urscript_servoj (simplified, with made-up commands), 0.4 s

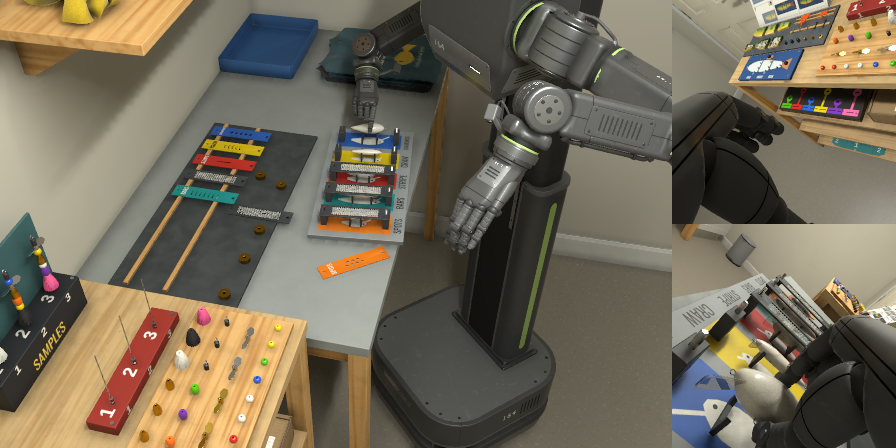R joints -61 22 30 108 106 -65 -110, 125 -317 878, 18 26 -95, 52 80 31, 17, tips 12 18 104, 12 57 106, 6 38 53, -8 35 48, -18 35 43. L joints 117 104 -102 136 -109 77 -137, 379 389 1207, 0 0 -100, -99 -17 0, 81, tips 13 10 103, 18 -89 104, 3 -90 105, -11 -90 102, -24 -88 86. Torso joints 874. Base. Camera 958 1016 1963, -35 -65 -67, -87 49 -2
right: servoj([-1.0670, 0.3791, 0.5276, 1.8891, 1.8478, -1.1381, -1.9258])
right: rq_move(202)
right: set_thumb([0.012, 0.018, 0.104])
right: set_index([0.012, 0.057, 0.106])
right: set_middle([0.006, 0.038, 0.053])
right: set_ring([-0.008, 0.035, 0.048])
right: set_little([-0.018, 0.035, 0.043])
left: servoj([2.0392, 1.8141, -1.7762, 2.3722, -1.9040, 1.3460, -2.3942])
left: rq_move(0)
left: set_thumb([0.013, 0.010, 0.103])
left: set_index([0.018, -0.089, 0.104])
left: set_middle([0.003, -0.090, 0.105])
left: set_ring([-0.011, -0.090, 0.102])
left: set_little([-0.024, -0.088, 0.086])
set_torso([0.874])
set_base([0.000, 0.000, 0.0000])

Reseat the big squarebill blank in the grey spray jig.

right: servoj([-1.1025, 0.3387, 0.5561, 2.1109, 1.4913, -1.1005, -1.6328])
right: rq_move(251)
right: set_thumb([0.014, 0.031, 0.101])
right: set_index([0.015, 0.044, 0.101])
right: set_ring([-0.009, 0.036, 0.047])
left: servoj([2.0399, 1.8138, -1.7752, 2.3719, -1.9029, 1.3469, -2.3946])
